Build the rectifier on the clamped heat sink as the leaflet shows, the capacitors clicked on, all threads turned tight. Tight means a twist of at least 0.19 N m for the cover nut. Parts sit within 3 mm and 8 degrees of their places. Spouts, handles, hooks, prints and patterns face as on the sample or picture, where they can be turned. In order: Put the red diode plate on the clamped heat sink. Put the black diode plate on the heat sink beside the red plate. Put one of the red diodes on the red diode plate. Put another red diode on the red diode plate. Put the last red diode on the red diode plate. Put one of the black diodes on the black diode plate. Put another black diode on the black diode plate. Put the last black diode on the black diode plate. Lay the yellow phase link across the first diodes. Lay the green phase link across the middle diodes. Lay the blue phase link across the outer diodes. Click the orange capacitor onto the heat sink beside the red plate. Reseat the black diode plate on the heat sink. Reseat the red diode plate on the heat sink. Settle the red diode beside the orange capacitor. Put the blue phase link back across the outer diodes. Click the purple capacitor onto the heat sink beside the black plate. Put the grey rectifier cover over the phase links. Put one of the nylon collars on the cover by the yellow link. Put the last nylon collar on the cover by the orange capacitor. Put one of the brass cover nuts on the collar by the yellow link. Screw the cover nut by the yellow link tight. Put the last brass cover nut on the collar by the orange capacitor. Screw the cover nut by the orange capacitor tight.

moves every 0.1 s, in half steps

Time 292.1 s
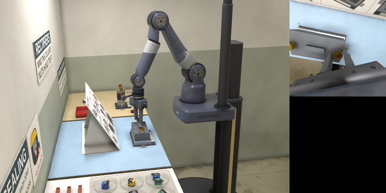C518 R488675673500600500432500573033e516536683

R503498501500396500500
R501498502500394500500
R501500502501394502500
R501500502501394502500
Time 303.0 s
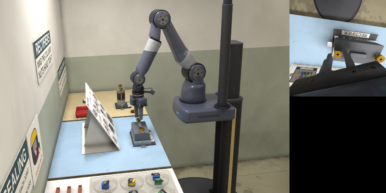C518 R488670673500600501555500416035e520534684

R511438502
R514434503500500500540
R516430502500500500540
R516432502500500500540
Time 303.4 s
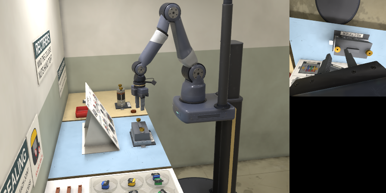C518 R491656674500600500555500416045e535526688

R512436504499500498535
R509442503
R507458503
R504476502
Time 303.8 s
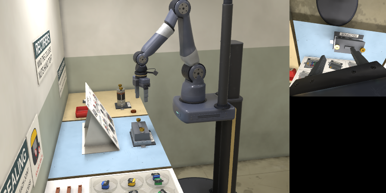C518 R493643674500600500555500416080e546522692

R501490502
R500496500
hold
hold
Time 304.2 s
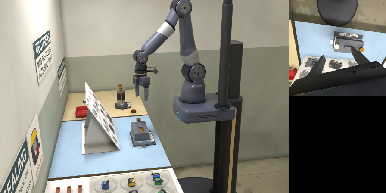C518 R493642674501600500555500416080e548521693

hold
hold
hold
hold
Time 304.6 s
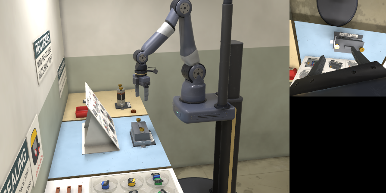C518 R493642674501600500555500416080e548521693

hold
hold
hold
hold
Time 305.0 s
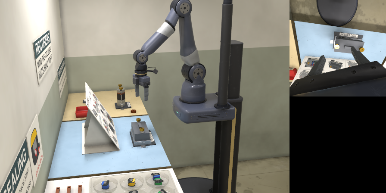C518 R493642674501600500555500416080e548521693

done
